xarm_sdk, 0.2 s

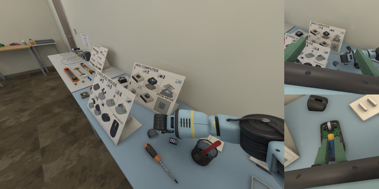R 587 -165 36, 45 -62 -65, -82 -58 -1, 13. L 317 228 582, 87 -38 -32, -42 -90 -6, 110. Base. Camera 189 11 551, 79 10 -60, 13 -99 0
right.set_servo_cartesian([587.3, -165.0, 35.9, -179.0, -49.8, -55.5])
right.set_gripper_position(100)
left.set_servo_cartesian([317.0, 227.8, 582.3, -170.1, -71.0, -34.4])
left.set_gripper_position(850)
base.move(0.0, 0.0, 0.0)

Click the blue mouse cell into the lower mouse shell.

right.set_servo_cartesian([588.1, -163.9, 30.9, -179.0, -49.8, -55.0])
right.set_gripper_position(64)
